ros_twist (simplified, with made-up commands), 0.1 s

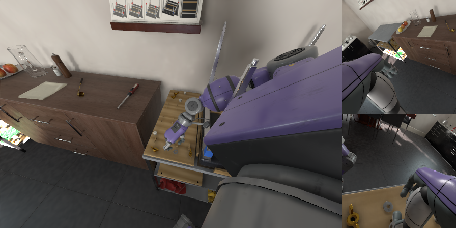R 313 -285 36, -3 1 -100, 31 95 0, 19, tips 17 23 106, 17 70 107, 7 44 74, -10 41 66. L 434 408 590, 0 0 -100, -100 0 0, 96, tips 15 12 123, 21 -106 124, 4 -106 125, -13 -107 122. Base. Head -50 45. Camera 150 -62 533, 45 -54 -71, -77 -64 0

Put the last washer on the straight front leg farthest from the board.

right_twist: {linear: {x: -0.012, y: 0.008, z: -0.014}, angular: {x: 0.00, y: 0.00, z: 0.00}}
right_gripper: {position: 0.019}
right_thumb: {thumb_x: 0.000, thumb_y: 0.000, thumb_z: 0.000}
right_index: {index_x: 0.000, index_y: 0.000, index_z: 0.000}
right_middle: {middle_x: 0.000, middle_y: 0.000, middle_z: 0.000}
right_ring: {ring_x: 0.000, ring_y: 0.000, ring_z: 0.000}
left_twist: {linear: {x: 0.000, y: 0.000, z: 0.000}, angular: {x: 0.00, y: 0.00, z: 0.00}}
left_gripper: {position: 0.096}
left_thumb: {thumb_x: 0.000, thumb_y: 0.000, thumb_z: 0.000}
left_index: {index_x: 0.000, index_y: 0.000, index_z: 0.000}
left_middle: {middle_x: 0.000, middle_y: 0.000, middle_z: 0.000}
left_ring: {ring_x: 0.000, ring_y: 0.000, ring_z: 0.000}
cmd_vel: {linear: {x: 0.000, y: 0.000}, angular: {z: 0.00}}
head: {pan: 0.00, tilt: 0.00}
